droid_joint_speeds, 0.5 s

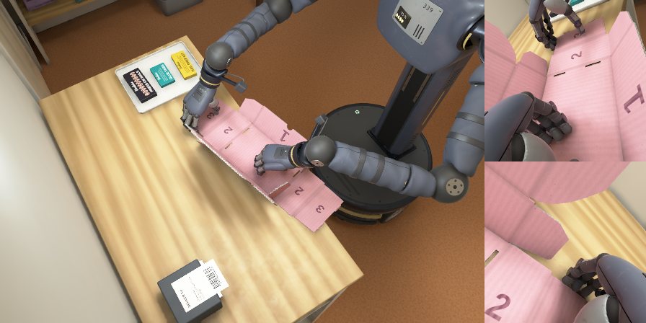R joints 48 23 -37 75 35 -74 14, 663 -178 798, -9 -2 -100, 97 23 -9, 71, tips 15 5 125, 21 91 125, 4 90 125, -13 90 122, -28 92 108. L joints 49 30 -57 91 61 -60 -2, 568 58 797, -3 -7 -100, -65 76 -3, 31, tips 14 -26 123, 21 -73 125, 4 -72 125, -12 -75 121, -28 -77 109. Torso joints 634. Base. Camera 938 506 1891, -24 -41 -88, -86 52 -1

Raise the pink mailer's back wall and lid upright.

[-0.23, 0.14, 0.06, 0.45, -0.19, -0.21, 0.45, 0.28, 0.000, 0.000, 0.000, 0.000, -0.003, 0.000, 0.000, 0.000, 0.000, 0.000, 0.000, 0.000, 0.000, 0.000, 0.000, 0.00, 0.00, 0.00, 0.00, 0.00, 0.00, 0.00, 0.61, 0.000, 0.000, 0.000, 0.000, 0.000, 0.000, 0.000, 0.000, 0.000, 0.000, 0.000, 0.000, 0.000, 0.000, 0.000, 0.000, 0.000, 0.000, 0.000]
